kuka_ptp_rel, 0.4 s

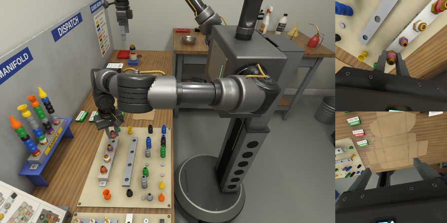R joints 141 20 -135 80 -78 50 136, 556 -288 395, 0 0 -100, 0 -100 0, 110. L joints 100 14 -114 78 -71 14 91, 592 151 93, -1 0 -100, 90 44 0, 24. Torso joints 754. Base. Camera 379 734 726, -4 -76 -65, -100 4 2

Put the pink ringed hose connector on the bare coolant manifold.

R: PTP_REL {A1 -0.02, A2 0.19, A3 0.13, A4 0.28, A5 0.08, A6 -0.20, A7 0.21}
L: PTP_REL {A1 -3.68, A2 -1.75, A3 1.23, A4 -4.38, A5 -0.04, A6 -2.34, A7 41.76}
L: GRIP(15.8)
SET_torso({t1 1.0})
